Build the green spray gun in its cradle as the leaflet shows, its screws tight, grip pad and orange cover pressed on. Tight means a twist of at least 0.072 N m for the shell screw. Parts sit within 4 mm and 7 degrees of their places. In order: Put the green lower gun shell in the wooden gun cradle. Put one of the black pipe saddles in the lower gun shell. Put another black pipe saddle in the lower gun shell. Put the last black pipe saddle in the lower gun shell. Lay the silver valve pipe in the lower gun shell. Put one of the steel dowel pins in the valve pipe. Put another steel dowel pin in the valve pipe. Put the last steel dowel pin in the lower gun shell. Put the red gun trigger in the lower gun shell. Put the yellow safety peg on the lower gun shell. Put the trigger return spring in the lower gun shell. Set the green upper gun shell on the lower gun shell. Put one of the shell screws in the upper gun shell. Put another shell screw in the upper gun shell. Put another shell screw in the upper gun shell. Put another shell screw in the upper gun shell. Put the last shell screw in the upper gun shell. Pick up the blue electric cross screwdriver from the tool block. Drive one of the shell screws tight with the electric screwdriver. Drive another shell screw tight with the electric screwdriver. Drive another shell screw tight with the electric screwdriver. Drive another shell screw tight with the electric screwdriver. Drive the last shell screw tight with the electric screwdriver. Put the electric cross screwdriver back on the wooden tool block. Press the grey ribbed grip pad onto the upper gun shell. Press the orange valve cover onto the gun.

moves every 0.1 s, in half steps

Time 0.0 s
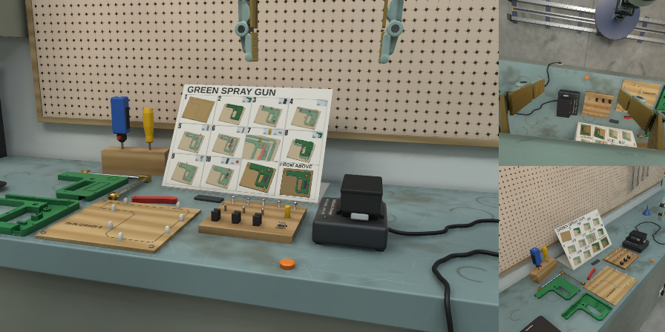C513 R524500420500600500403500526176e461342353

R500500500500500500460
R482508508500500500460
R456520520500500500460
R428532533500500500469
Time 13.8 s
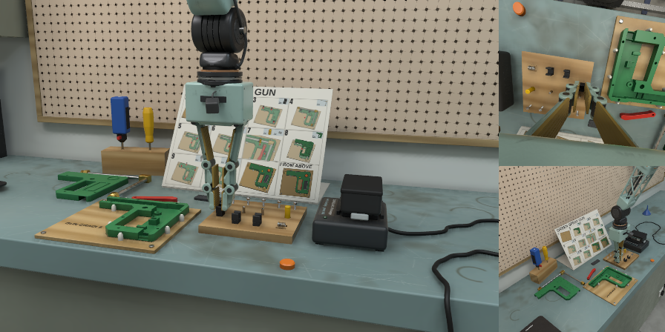C513 R486571480500600500403500526013e461388419

R500486500
R497470500
R478456507
R456460514
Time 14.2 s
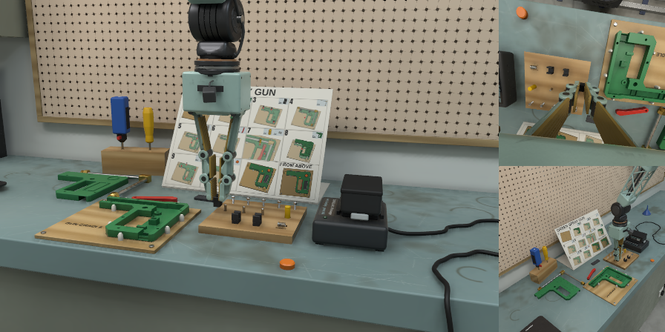C513 R483565481500600500403500526013e459385417

R429474523
R412488527
R404500530
R405500529
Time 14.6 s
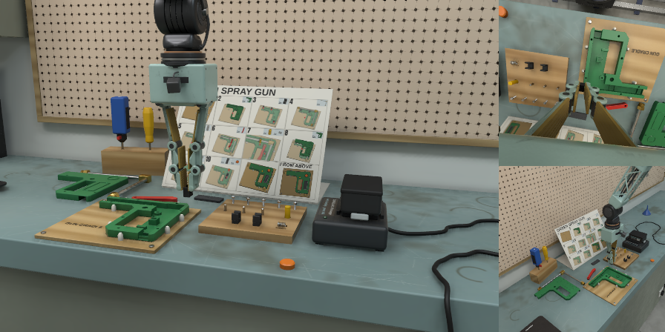C513 R465562486501600499403501526013e447382419

R405500529
R405502529
R417510525
R433520521
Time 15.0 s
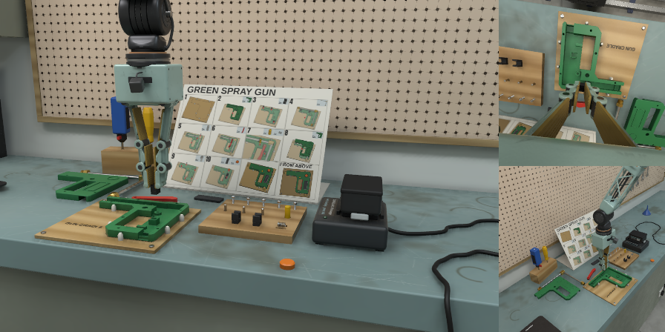C513 R447563492501600499403502526013e435383423

R461528511
R483526504
R498516499
hold
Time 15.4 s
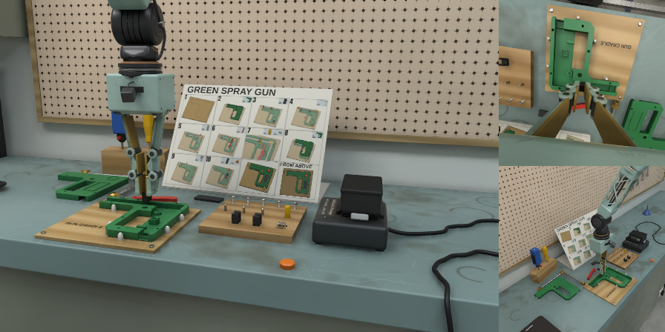C513 R444568493500600500403500526013e433387426

hold
hold
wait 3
R500502500
R499506502
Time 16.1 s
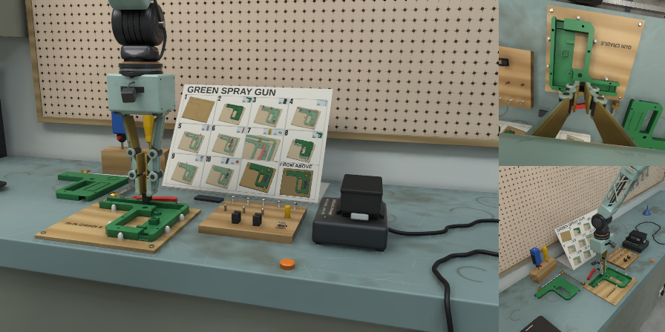C513 R444568493500600500403500526013e433387426

R499512502
R500518500
R500520500
R500518500
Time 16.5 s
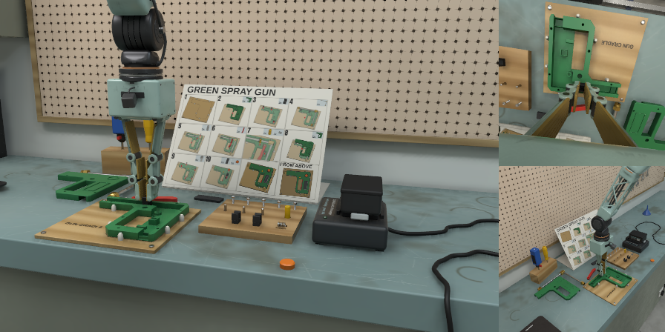C513 R444571493500600500403500526013e433389428

R500510500
hold
hold
R500500500500498500510
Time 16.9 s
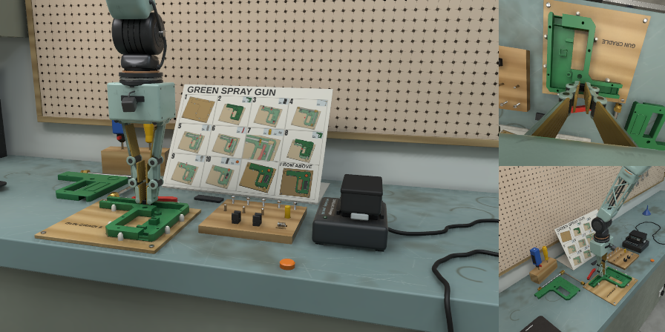C513 R444572493500600500403500526013e433390428

R500500500500498500508
hold
hold
R500490500
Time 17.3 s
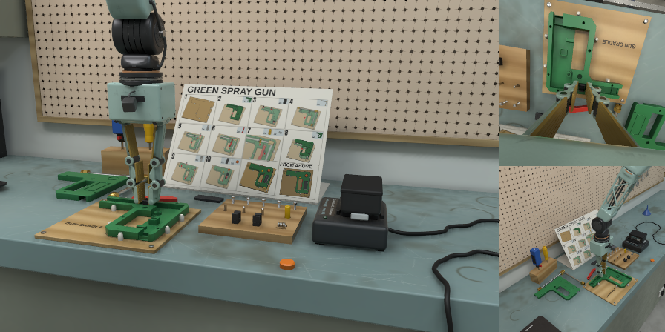C513 R444572493500600500403500525022e433390428

R500472500
R512458495500502500509
R536452484
R562464472
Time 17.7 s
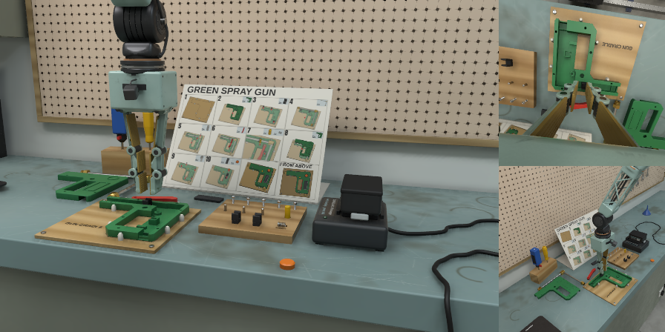C513 R447565491500600500403500526022e434384424

R580476464
R591492460
R595496458
R594494457
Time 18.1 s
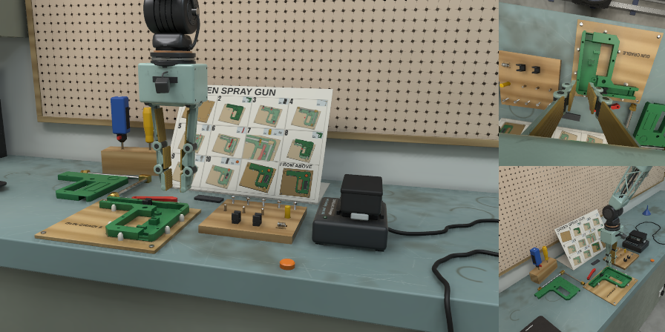C513 R464562483499600500403499526031e446381418

R594492457
R594494457500502497500
R595494458
R585502461
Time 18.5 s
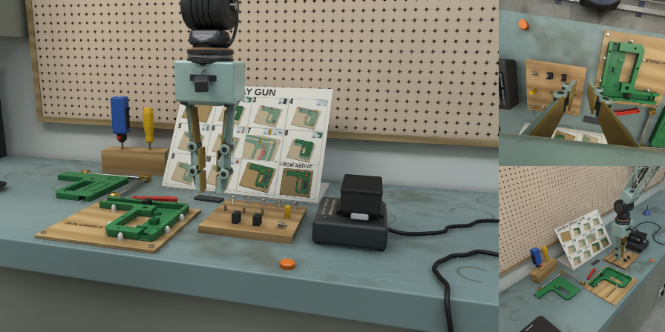C513 R484561475499600501404499527031e459379412

R573514468
R550526477
R523530489
R505522497
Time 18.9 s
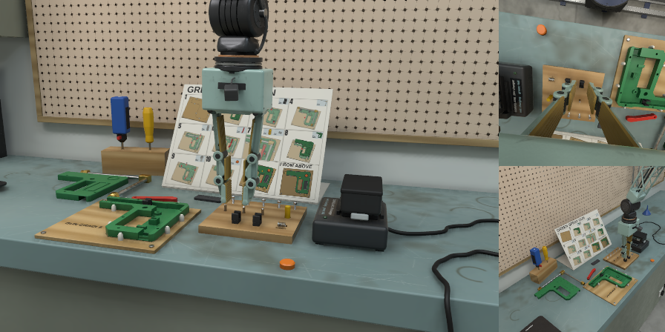C513 R495565470499600501404499527031e467382411

R499510502
hold
hold
hold
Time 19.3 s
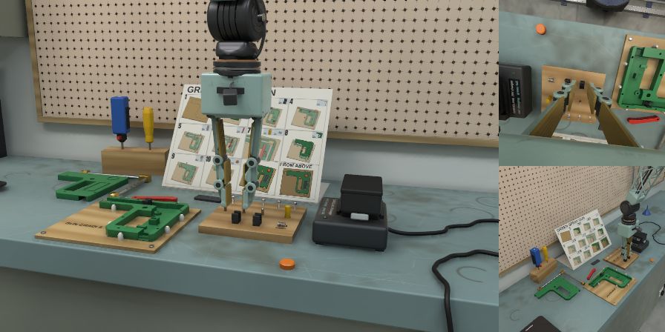C513 R495566470500600500404500527031e466382412

hold
hold
hold
R500508500499500502494
R500518500
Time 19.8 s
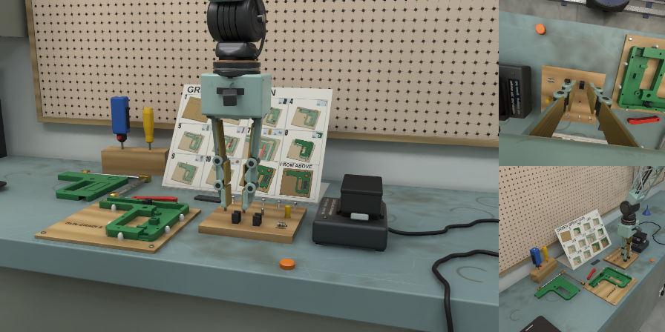C513 R495566470500600500404500527031e466383412

R500526500
R498526499
R500516500501500498500
hold
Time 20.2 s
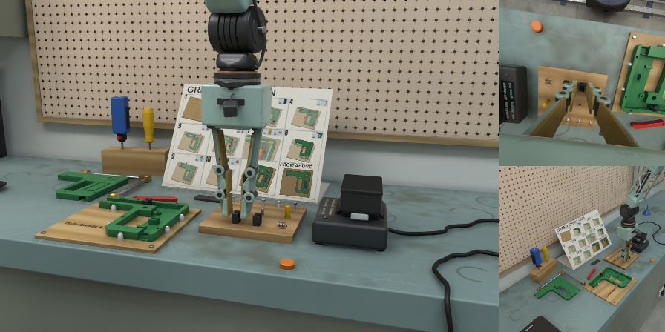C513 R495571470500600500404500527025e468386414

hold
R500498500500500500476
hold
hold
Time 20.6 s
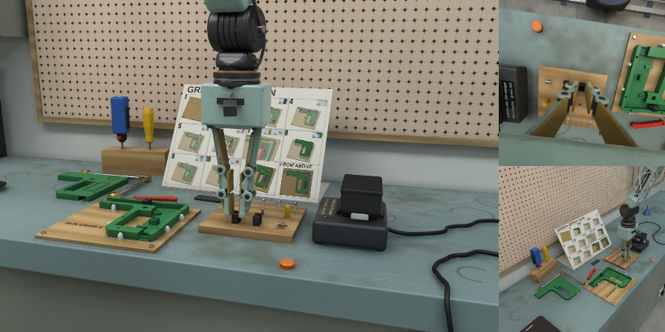C513 R495571470500600500404500527014e468386414

hold
hold
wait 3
R500486500
R496470502
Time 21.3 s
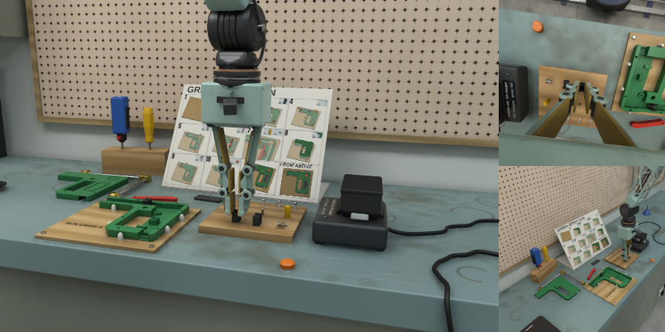C513 R495569470500600500404500527013e467385414

R472458510
R443458522
R414474534
R398488541
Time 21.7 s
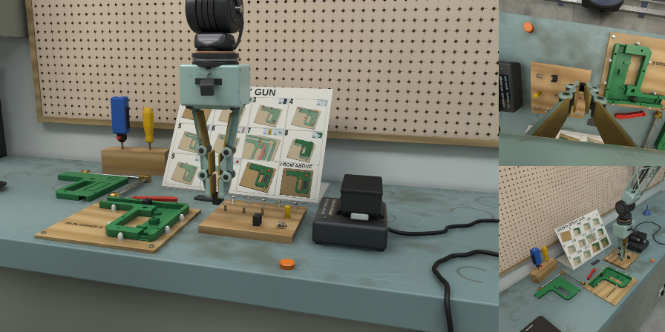C513 R482562475501600500404501527013e459380413

R389500544
R391502542
R391500542
R391502542502498504500
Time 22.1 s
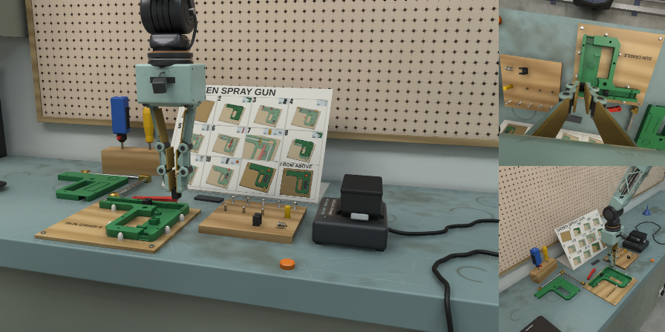C513 R459562484501600499404502527013e444381418

R389500544
R389500544
R389500544
R392502541
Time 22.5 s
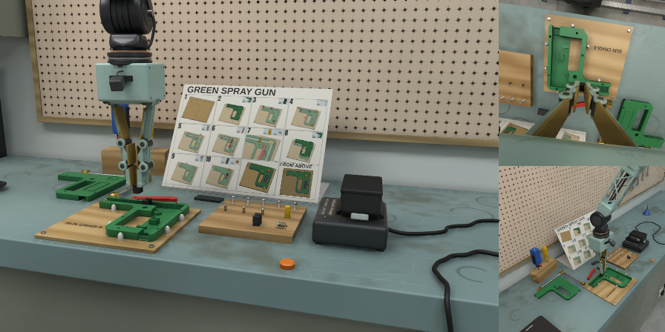C513 R437562492501600499403501526013e429382423

R398506541
R410514536
R443524522
R475530510
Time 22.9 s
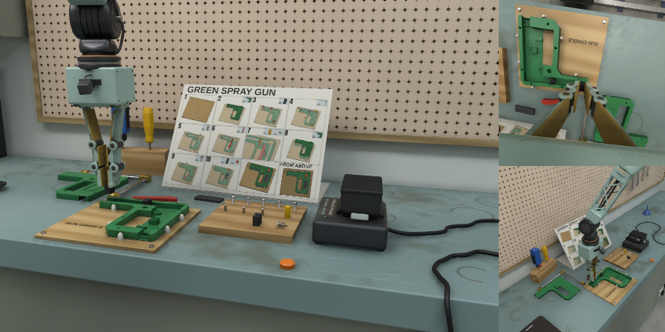C513 R421566498501600499403501526013e418386427

R496522502
hold
hold
hold
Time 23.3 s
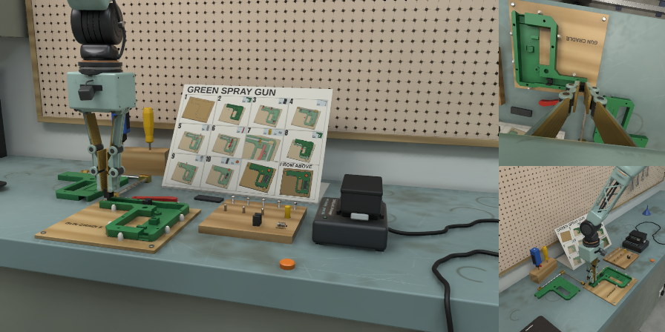C513 R421567498500600500403500526013e418388428

hold
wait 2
R500504500
R502508501500498500500
R500514503
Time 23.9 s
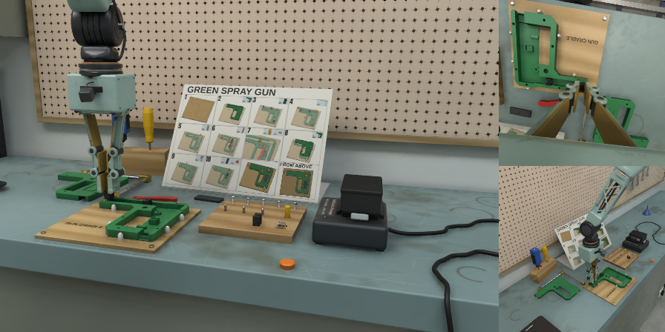C513 R421569499500600500403500525013e418388429

R500516500
R500518500
R500516500
R500510500
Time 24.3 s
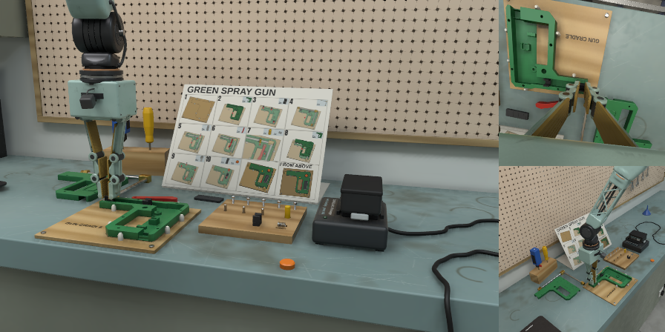C513 R421572499500600500403500525013e418391431

hold
hold
R500502500500500500510
R500502500500500500508
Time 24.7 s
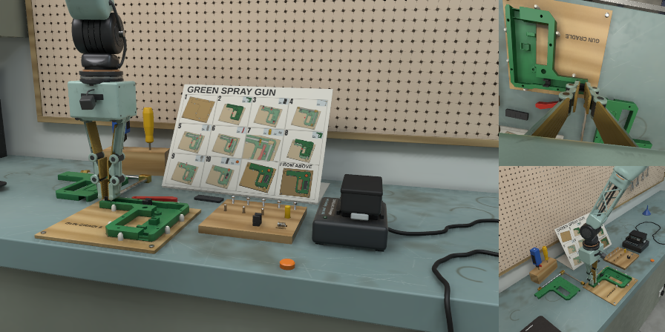C513 R421572499500600500403500525014e418391431

hold
hold
R500490500
R500472500
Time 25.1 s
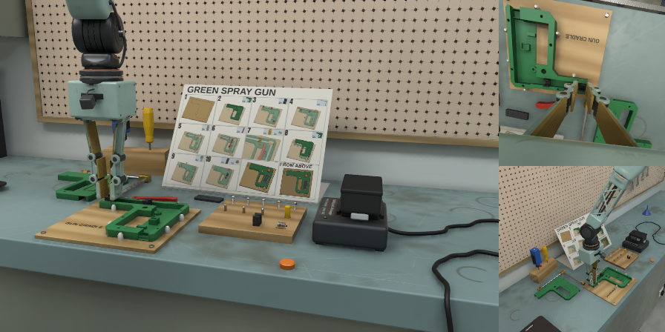C513 R421571499500600500403500525022e418391431

R517456493500500500508
R544452483
R576464471500502500500
R598480464
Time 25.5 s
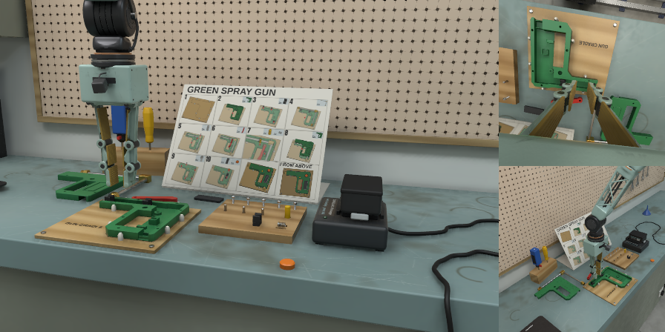C513 R432563495500600501403500526030e423384425

R607492461
R609496458
R609496458
R611496459
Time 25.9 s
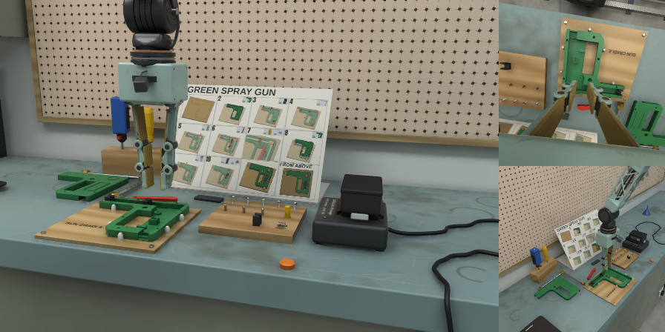C513 R454562486499600501403499526030e438381420

R609496460
R608496459
R608496459
R609496458497502497500
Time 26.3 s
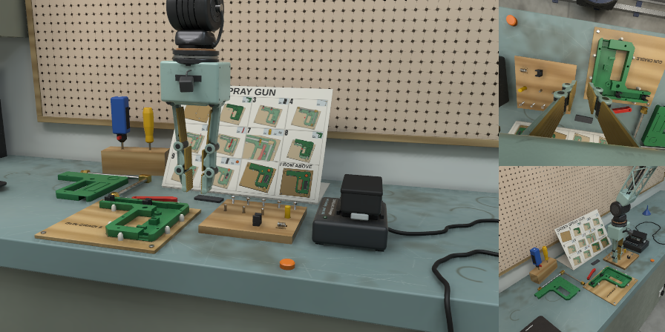C513 R477561478499600501403498526030e452379415

R608496459
R608496459
R604502461
R595512464
